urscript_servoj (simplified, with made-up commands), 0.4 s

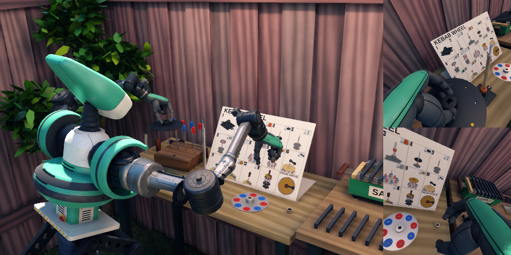R joints 105 84 -73 107 -100 73 -139, 541 -393 241, 4 16 -99, 97 -25 0, 41, tips 15 19 124, 23 75 126, 6 75 125, -10 40 66, -22 40 59. L joints 116 65 -81 119 92 -64 55, 500 117 280, -7 -39 -92, -98 19 -1, 24, tips 15 -27 124, 23 -66 126, 5 -65 125, -10 -43 56, -22 -42 51. Torso joints 168. Base. Camera -529 -1230 888, 61 70 -36, 74 -67 -5
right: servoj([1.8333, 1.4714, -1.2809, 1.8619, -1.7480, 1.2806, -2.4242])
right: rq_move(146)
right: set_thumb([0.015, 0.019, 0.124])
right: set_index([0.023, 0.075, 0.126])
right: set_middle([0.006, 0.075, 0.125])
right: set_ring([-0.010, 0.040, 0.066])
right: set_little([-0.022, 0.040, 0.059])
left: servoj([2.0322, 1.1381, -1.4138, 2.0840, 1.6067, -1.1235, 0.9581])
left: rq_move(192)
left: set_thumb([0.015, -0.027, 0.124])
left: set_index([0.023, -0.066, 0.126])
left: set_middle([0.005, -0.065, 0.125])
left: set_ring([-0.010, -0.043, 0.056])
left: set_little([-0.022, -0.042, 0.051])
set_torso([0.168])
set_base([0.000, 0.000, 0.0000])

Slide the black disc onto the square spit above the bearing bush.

right: servoj([1.8303, 1.4723, -1.2833, 1.8617, -1.7478, 1.2765, -2.4245])
right: set_thumb([0.016, 0.019, 0.124])
right: set_middle([0.006, 0.074, 0.125])
right: set_ring([-0.010, 0.040, 0.065])
left: servoj([2.1201, 0.8275, -1.3800, 1.8428, 1.6549, -1.2041, 0.9738])
left: rq_move(232)
left: set_thumb([0.018, -0.052, 0.115])
left: set_index([0.021, -0.052, 0.122])
left: set_middle([0.006, -0.054, 0.120])
left: set_little([-0.021, -0.041, 0.051])
set_torso([0.169])
set_base([0.000, 0.000, 0.0002])
